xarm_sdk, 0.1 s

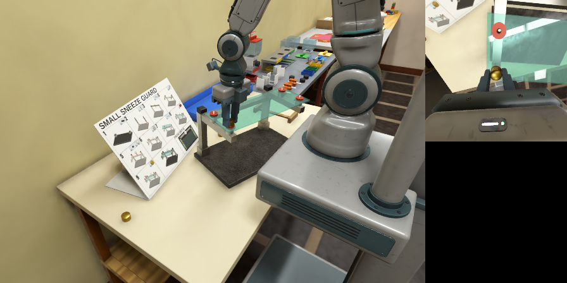R 346 67 241, 4 -1 -100, -15 -99 1, 25. Base. Camera -33 638 630, 51 -65 -56, -80 -61 -2
arm.set_servo_cartesian([345.8, 66.6, 241.3, 179.6, -2.3, -8.6])
arm.set_gripper_position(196)
base.move(0.0, 0.0, 0.0)

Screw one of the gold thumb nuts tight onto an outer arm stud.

arm.set_servo_cartesian([344.9, 66.8, 241.7, 181.0, -2.2, -36.9])
arm.set_gripper_position(0)
